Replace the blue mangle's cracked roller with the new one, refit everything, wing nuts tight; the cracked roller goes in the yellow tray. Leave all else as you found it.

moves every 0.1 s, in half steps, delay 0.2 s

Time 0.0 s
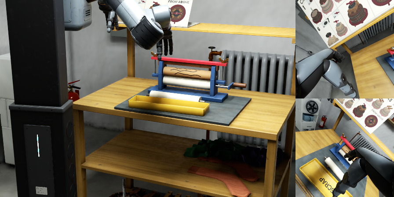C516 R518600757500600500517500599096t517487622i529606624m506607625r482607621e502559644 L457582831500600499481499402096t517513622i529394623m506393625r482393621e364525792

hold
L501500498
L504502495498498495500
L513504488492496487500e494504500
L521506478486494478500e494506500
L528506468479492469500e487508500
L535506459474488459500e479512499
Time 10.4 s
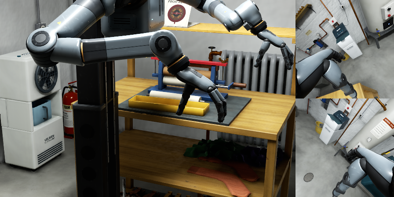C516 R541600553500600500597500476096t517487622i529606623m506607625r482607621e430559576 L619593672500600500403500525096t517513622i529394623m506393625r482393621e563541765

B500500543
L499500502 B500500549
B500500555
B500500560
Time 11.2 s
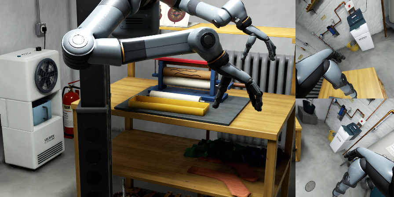C516 R573600577500600500600500506096t517487622i529606623m506607625r482607621e462558564 L612593714500600500400500495096t517513622i529394623m506393625r482393621e528541786

B500500580
B500500582
B500500584
B500500585
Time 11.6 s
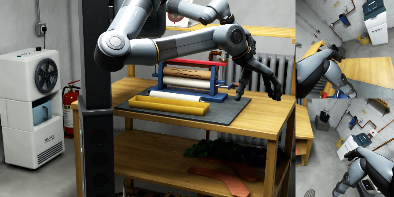C516 R589600598500600500596500526096t517487622i529606623m506607625r482607621e481559563 L600593739500600500403500475096t517513622i529394623m506393625r482393621e506541793

B500500586
B500500585
B500500583
B500500581
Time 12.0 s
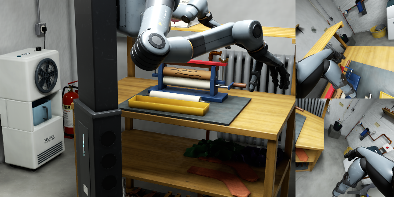C516 R605600632500600500585500553096t517487622i529606623m506607625r482607621e513559569 L575593771500600500414500448096t517513622i529394623m506393625r482393621e466541795

R500500500 B500500579
B500500576
B500500572
B500500568
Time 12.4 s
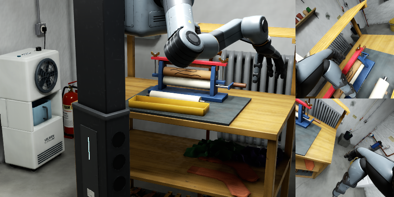C516 R610600663500600500570500571096t517487622i529606623m506607625r482607621e536559580 L548593790500600500429500429096t517513622i529394623m506393625r482393621e436541788

B500500562
B500500557
R501500498 B500500551
B500500546
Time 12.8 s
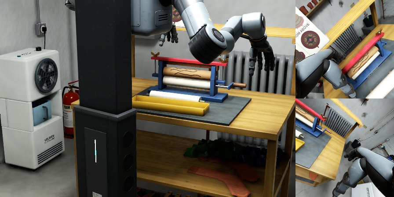C516 R608600689500600500554500584096t517487622i529606623m506607625r482607621e552559592 L522593801500600500445500417096t517513622i529394623m506393625r482393621e414541777

R501500498 B500500539
L503500499 B500500532
R501500498 B500500524
B500500517
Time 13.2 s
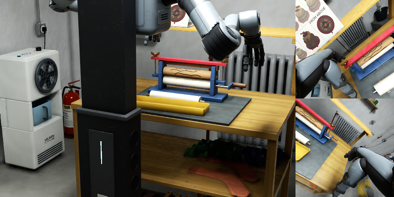C516 R605600704500600500544500590096t517487622i529606623m506607625r482607621e559559600 L505593805500600500455500411096t517513622i529394623m506393625r482393621e403541770

R501500496 L503498499 B500500510
R501500498
hold
hold
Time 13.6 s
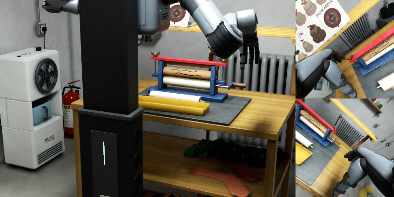C516 R603600711500600500538500592096t517487622i529606623m506607625r482607621e563559604 L498593807500600500461500408096t517513622i529394623m506393625r482393621e398542766

hold
R498498518497500501500t500501500i500499500m500499500r500499500 L504502506497500501500t500499500i500501500m500501500r500501500
R496498541495500502500t500506502i499494501m500493500r501493500 L509504510495500502500t500494502i499506501m500507500r501507500
R496498566492500504500t500511502i499489501m500488500r501488500 L516506516492500504500t500489502i499511501m500512500r501512500
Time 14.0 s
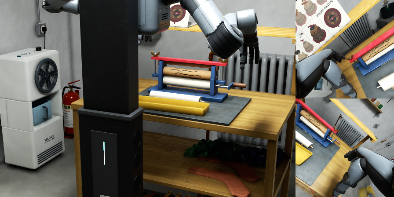C516 R602600712500600499539501592096t517488622i529605624m506607625r482607621e564560605 L498593807500600500460499408096t517512622i529395624m506393625r482393621e399542766

R496500585490502505500t500514501i499486501m500488500r501489500 L519508524488500504500t500486501i499514501m500512500r501512500
R495498600487502506500t500512500i499488500m500488500r501489500 L524512528485500505500t500488500i499512500m500512500r501512500
R491496609485500507500t500509500i499489500m500488500r501488500 L525512530487502506500t500491499i499511500m500512500r501512500
R490496613485500507500t500510500i499489500m500488500r501489500 L524512528487502506500t500490500i499511500m500512500r501512500
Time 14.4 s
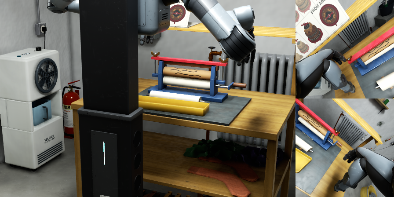C516 R601600729496600491539509591073t517502624i528590625m506593625r483593621e580565622 L502595811496600491461490409073t517498624i528410625m506407625r483408621e405543770

R490494613485502505500t500513500i499488500m500488500r501488500 L522510527485500505500t500486500i499512500m500512500r501512500
R490494613487502506500i499488500m500488500r501488500 L523512525485500505500t500488500i499512500m500512500r501512500
R489494611487500508500t500509500i499493500m500489500r501488500 L524514528485502505500t500490500i499507500m500511500r501511500
R491494611487500506500t500509500i499494500m500495500r500495500 L525516526485502505500t500492500i499505500m500505500r500505500
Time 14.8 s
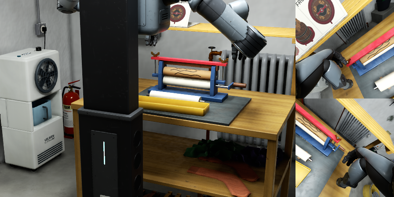C516 R599599752491597479540523589045t517515624i526576625m506577625r485577621e593567652 L507598816491598481460479411044t517484624i526424625m506423625r485423621e415543774

R491496609487500506500t500501500r500496500 L523516525487500506500t500498500i500503500m500504500r500503500
R492504597490500505500t501514497i499489498m500495499 L522518522487500506500t500497500
R490514583492502506500t500503500i500499500m500498500 L520518522487502506500t500495499i500505499m500503499
R494522566492502504500t500511498i500495499m500496499 L517516517488502504500t500498500i500501500m500501500
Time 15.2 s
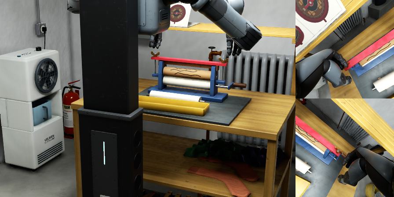C516 R598599773486594469539534586033t517521624i526570625m506572625r485571621e594566675 L512601821487595471461469413032t517478624i526429625m506430625r485429621e423544776

R497524550493500502500t499496501i500504501m500501501 L514512513492500504500
R497520533497500501500m500501500 L509506510495500502500m500499500
R497512520499500502500 L505502504497500501500
R499504508i500502500 L502500501
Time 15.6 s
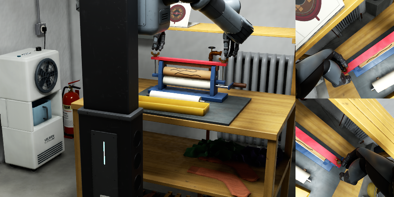C516 R597603786483591463538540583024t517528623i525567625m506569625r485569621e591563693 L516604824483592464461460417028t517476624i526431625m506431625r485430621e433544778

R499500502
L498500499
hold
R499500502
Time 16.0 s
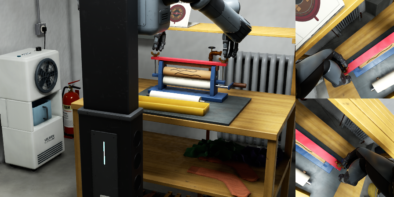C516 R596604788483591463538541583029t516524624i526570625m506569624r485569621e589562696 L516605825483591463462459417029t517476624i526431625m506430624r485430621e434544778

hold
R500500500 L500500500
R504504501 L503504503
R508508507 L506508508500502500500
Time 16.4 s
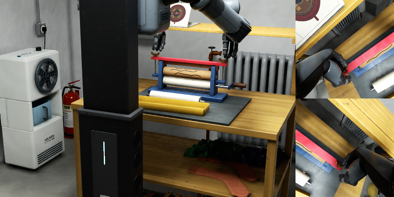C516 R596604788483591463538541583029t516524624i526570625m506569624r485569621e589562696 L516605825483591463462460417029t517476624i526431625m506430624r485430621e434544778

R516516514 L511514517
R521522518501502498500 L514522522
R513528511 L510524514
R506532502 L503524503
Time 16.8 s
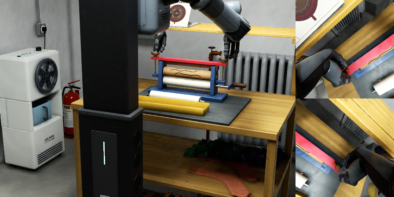C516 R599607790483591463538541583029t516524624i526570625m506570624r485569621e589562697 L517607827483591463461459417029t517476624i526431625m506430624r485430621e437544778

R501524498500500500500 L499524497
R497514497t500504500i500497500m500498500r500497500 L499522497t500497500i500503500m500502500r500503500
R498506499t500506500i499495500m500496500r500494500 L500516500500502500500t500494500i499506500m500504500r500505500
R500504500i499495500m500496500 L500510500r500505500
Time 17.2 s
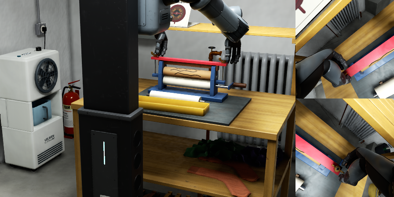C516 R600613791483591463539541583028t516525624i526569625m506569624r485569621e587562699 L518613828483591463461459417028t517475624i525431625m506431624r485431621e441546777

Rt500505500i499494500m500496500r501494500 L500504500t500495500i499506500m500504501r500505500
Rt501500500i499494500m500496500r501494500 L500502500t500496500i499506500m500504501r500505500
Ri499494500m500496501r501494500 Lt500501500i500501500m500505500r500505500
Ri500499499m500495500r501494500 Lt500500499m500506499r500506500
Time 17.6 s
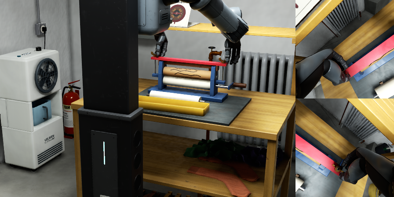C516 R600613791483591463539541583018t516529624i525563625m506565624r486562621e587563699 L518615828482591463460459418018t517470624i525437625m506435625r486436621e441547776

Rm500495500r501494500 Lt500497499i500504499m500501499r501506500
Rm500494500r501494500 Lt501487497i499510498m500502499
Rt500501500m500495500 Lt502474491i499516494m500506497r500504498
Ri500501501m500494500 Lt505462483i498522491m500510496r501507497
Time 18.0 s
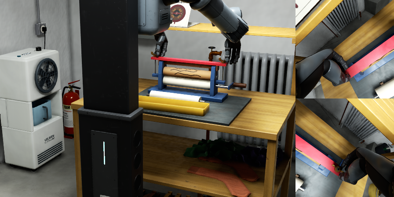C516 R600613791483591463539541583016t517528624i525562624m506559625r487554621e587563699 L519615829482591463460459418017t517471624i525439625m506438625r486442622e441547776

Rt500506499i500499500m500499499r500502499 Lt505461481i498523490m500510496r501508497
Rt501518495i499492497m500497498 Lt505464483i498522490m500510496r501508497
Rt503530488i499484494m500494496r500502500 Lt503480489i498519491m500508496e499494502
Rt505538481i498480491m500491495 Lt504481490i498520491m500509496
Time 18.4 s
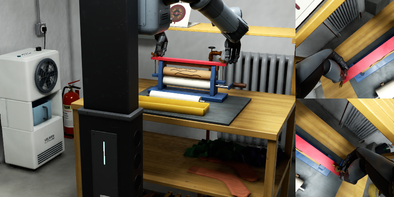C516 R600613791483591463539541583012t517529624i525562625m506554624r487553621e587563699 L519614829483592464460460418000t517450617i524445624m506442623r487448620e441547777

Rt505536482i498480491m500494496 L498502495
Rt505530485i498478490m500496498r500498500 Lm500510496
R497500497t502514493i499484494
Rt502513494i499486495 Lt505480488i498521490m500510496
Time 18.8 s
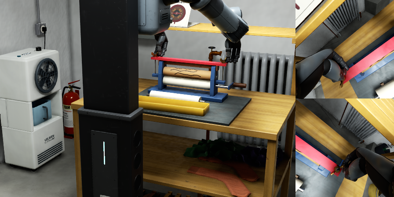C516 R601613792483592464539540583000t519552615i524555622m506548620r487554621e587562699 L519614829483592464460460418000t516450618i524445624m506443623r487450619e441546777

Rt502512494
Rt498486508i501506502m500504504r500499500
R497500497501500498500t499481507i500505501m500512503r499508500 L498500495502500501500t505481489i498520490
R502496505513500494500t498476506i501511502m500516502r499514500 L503496503512500496500t503492496i499511495m500503498r499494502
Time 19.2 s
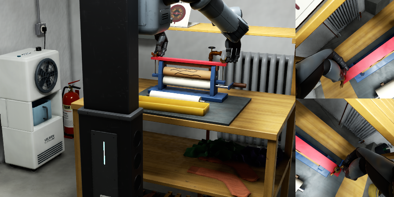C516 R601613792483592464539540583000t519552618i524555623m506548622r487552621e587562699 L519614829483592464460460418000t516450618i524446624m506443624r487450619e441546777

R509492516525500490500t499476503i501513501m500520502r498519500 L508492513523498489500t501516504i501492500m500490500r498483503
R509488516531500485500t499480501i501516501m500515501r498518500 L509488516531500485500t499532506i502483501m500480501r498479502
R507490511533500484500t500486500m500513500r499511500 L507490511535500485500t500532505
R504490506536500483500i501506500r499506500 L504492506536500483500t501520502i501484501m500489501r499489500
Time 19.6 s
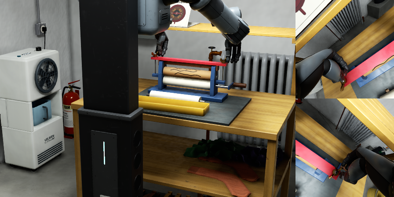C516 R602612795490597478541524588030t517524624i526571625m506569625r485571621e588565694 L520613832489597478458475413010t516463622i525439624m506434624r486435621e437547776

R502490505535500485500 L502490505533500484500i501491500r499493500
R499494508520500490500t500499500 L501492509520500490500m500498500
R500498513 L500498513t500501500
R497500520500498500500 L497502520501498498500
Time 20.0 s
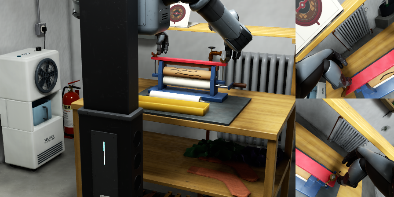C516 R603610797500600500543500590044t517516624i526577625m506577624r485577621e588569685 L521611834499600500457500410043t517483624i526423625m506423625r485423621e429551774

R494502523 L494502523
R486502521 L486500521500498500500
R479498518502498501500 L479498518
R476498515t501502500 L474498514500498500500
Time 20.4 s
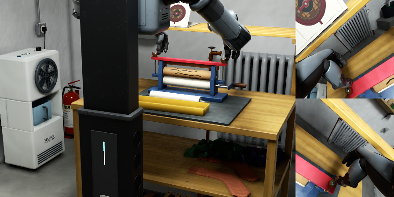C516 R602610801500600500542500591046t516515624i526577625m506577624r485577621e587569688 L521611838500600500458500409046t518485624i526423625m506423625r485423621e429550774

R473500512500498500500t502503500 L473500512t498498500
R470500507500498500500 L472500507500498500500t497498500e478492501
R470500500500498500500t504503500 L470502502t495498500
R472500495 L470502494500498500500
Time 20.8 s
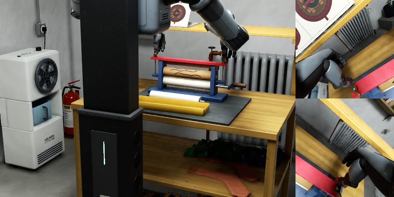C516 R598610803500600500541500591045t514516624i526577625m506577624r485577621e586569690 L517611840500600500459500409045t520484624i526423625m506423625r485423621e427550774

R475500487500498500500t504500500 L472502488t495501500
R481500481t503498500 L481502483
R491500478t502497500 L489500477500498500500t498503500
R500498475t500496500 L500498475t499504500
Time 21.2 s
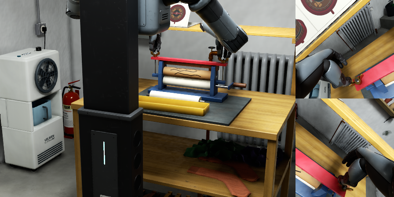C516 R592610801500600500539500592040t519520623i526577625m506577624r485577621e585571688 L511611839500600500460500408041t515480624i526423625m506423625r485423621e421549773

R505500474500498500500 L505500474
R508500477t498496500 L508500477t501505500
R512500479t498496500 L511500481499498502500
R515500482e512492483 L517500481t502504500
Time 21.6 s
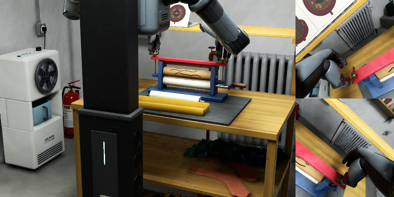C516 R592610797500600501538499593042t519519623i526577625m506577624r485577621e586572684 L511611834500600500462500408042t514482624i526423625m506423625r485423621e419550772

R520500486500498500500t497496500 L522498485500498500500t502504500
R525500490t497496501 L525498490t503503500
R527500495500498500500 L525498494500498500500
R527500501t497498500 L525498500t504500500
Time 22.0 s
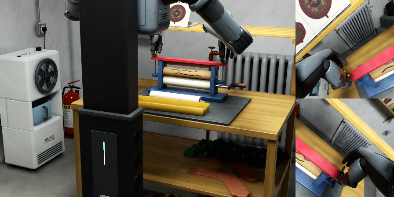C516 R596610794500600500537500593045t518515623i526577625m506577624r485577621e588571680 L515611831500600500463500407046t514486623i526423625m506423625r485423621e422551772

R525498507500498500500t497501500 L523498508500498500500
R519498511t497502500 L521500514t503498500
R517500517500498500500t498503500 L517500517500498500500t503496500
R510500520500496500500t498504499 L512498519
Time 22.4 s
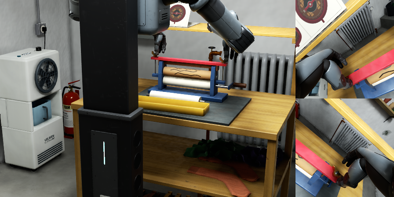C516 R601610794500600500536500593048t517512624i526577625m506577624r485577621e589570681 L519611831500600500464500407048t517488623i526423625m506423625r485423621e426552773

R505500523t499505499 L503500522500496500500t501495500
R498500525500498500500 L496500524t501494500
R491500525500498500500t501505500 L492500523501498498500t500494500
R486500523500498500500t501505500 L488500523
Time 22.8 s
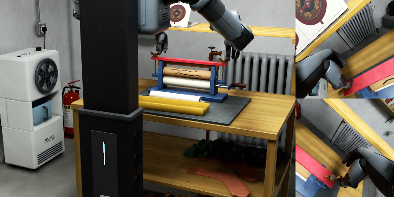C516 R602610799500600500534500594046t515514623i526577625m506577624r485577621e589568686 L521611836499600500465499406047t519486624i526423625m506423625r485423621e430551774

R483498519t502505500 L483500519500498500500t499495500
R480500516500498500500t502505500 L478500515e488490504
R475500512t503505500 L475500512500498500500t498496499
R472500507500498500500 L472500507t497497499
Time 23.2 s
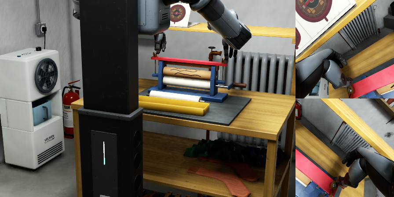C516 R600610802500600500534500594045t514516623i526577625m506577624r485577621e588568689 L519611839500600500466500406044t519483624i526423625m506423625r485423621e430551774

R470498500t504503500 L472502501500498500500
R472500495500498500500 L472502495t496501500
R475500487t503499500 L474502489
R481500483t502497500 L481502483500498500500t497504501
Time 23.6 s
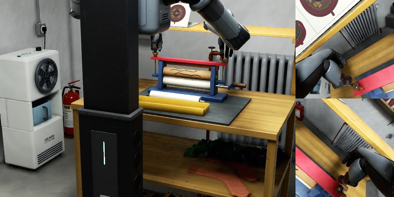C516 R594610803500600500531500595039t517521623i526577625m506577624r485577621e586569690 L513611840500600500468500405039t518479623i526423625m506423625r485423621e425550774

R488500481t502496500 L488500481t497505501
R497500484t501495500 L495500483t498506501
R501500492t500494500
Lt500505500
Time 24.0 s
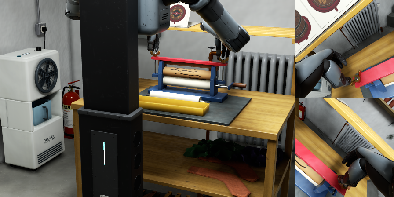C516 R591610800500600500531500595040t519520623i526577625m506577624r485577621e586570687 L510611838500600500469500405041t515480624i526423625m506423625r485423621e421550773

Rt499495501
Rt498496501 Lt501505500
Rt498496501
Lt501504500
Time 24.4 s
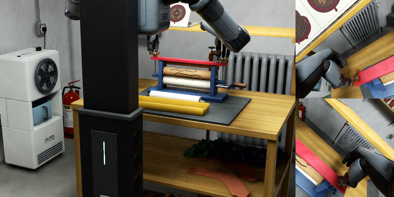C516 R591610800500600500531500595044t518516624i526577625m506577624r485577621e587570687 L510611837500600500469500405044t515483624i526423625m506423625r485423621e421550773

Lt501503500
Rt499498500 Lt501503500
R501500492500498500500 L501500492t502502500
R500500483t499499499 L502500484
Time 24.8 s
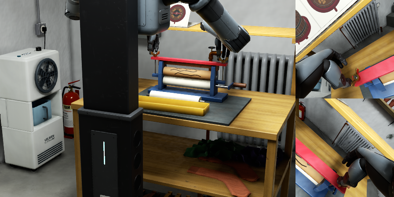C516 R591610800500600500531500595045t517515624i526577625m506577624r485577621e587570687 L510611837500600500469500405045t516484624i526423625m506423625r485423621e421550773

R503498478t499499499 L503500478500498500500
R508498477502498501500 L509498475
R515500480t498499500 L514498479500498500500
R519500481500498500500 L519498483
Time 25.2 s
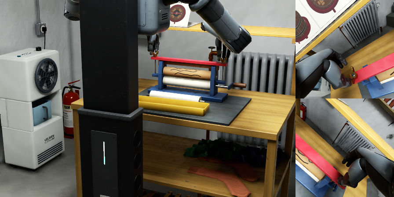C516 R592610796500600500530500595044t517516623i526577625m506577624r485577621e588571683 L511611834500600500470500405045t517484624i526423625m506423625r485423621e420551772

R522500486500498500500 L524500487500498500500
R524500492500498500500 L524500492t501501500
R526498498t498498500 L527500497500498500500
R526498505500498500500 L527498503t502499500
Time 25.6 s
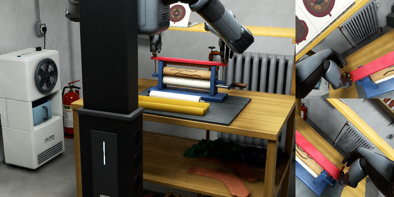C516 R596610793500600500529500596044t517516623i526577625m506577624r485577621e589570680 L515611831500600500471500404046t516486624i526423625m506423625r485423621e423552772

R524500510 L525498509502498501500
R521500514500498500500t498501500 L518498515t502498500
R513500517500498500500t498502500 L513500517500498500500t502497500
R507500522501496498500t499503500 L507500522500496500500t502496500
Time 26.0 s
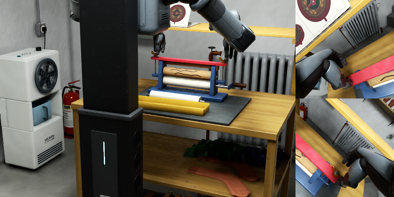C516 R600610795500600500528500596047t517513624i526577625m506577624r485577621e590569681 L519611832500600500472500404047t517486624i526423625m506423625r485423621e427553773

R500500523t500504500 L502500524e513490507
R496500524500498500500t500505500 L496500524500498500500t501495500
R492500523t500505500 L490500524500498500500
R486500523500498500500t501505500 L486500523500498500500t500495499
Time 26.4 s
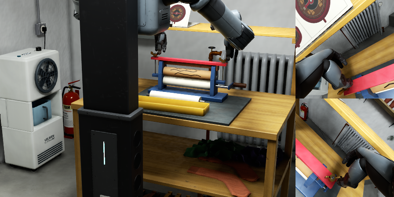C516 R602610799500600500526500596047t515513624i526577625m506577624r485577621e590567685 L520611836500600500473500404047t518486624i526423625m506423625r485423621e431552774

R481500519t502505500 L481500519500498500500t499495499
R476500515500498500500t502505500 L476500515500498500500t498495499
R474500508t503505500 L474500508500498500500
R471500503500498500500 L473500503t497497500
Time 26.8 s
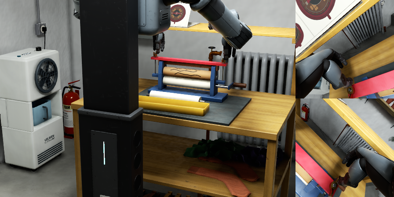C516 R599610803500600500525500597045t515516624i526577625m506577624r485577621e588567689 L517611840500600500475500403044t519483623i526423625m506423625r485423621e431551774

R471500498 L471500498500498500500
R473500493500498500500t503502500 L473502493t496500500
R477500486t503499500 L477502488t497502501
R483498481t503497500 L483502481500498500500t497504501
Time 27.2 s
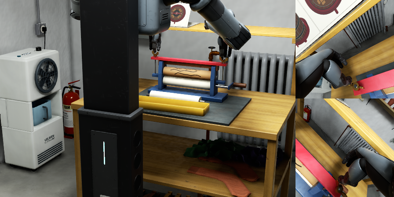C516 R594610803500600500523500597039t516521624i526577625m506577624r485577621e587568690 L512610840500600500476500403039t518478623i526423625m506423625r485423621e427551774

R491500478500500500500t502496500 L489500477t498505501
R498500476500498500500t501495500 L496500475t498506500
R502500475t500495500 L504500476500500500500t499506500
R506500477t500495500e512496477 L508500477t500506500
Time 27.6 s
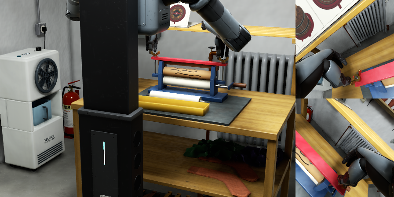C516 R591610800500600500522500597040t519521623i526577625m506577624r485577621e587569687 L509611837500600500478500402040t515480624i526423625m506423625r485423621e422551773

R514500479500498500500t499495500 L514500479500498500500t501505500
R517500483t498495500 L519500481
R522500486 L522498485500498500500t502504500
R525500490502498501500t497496500 L523498489
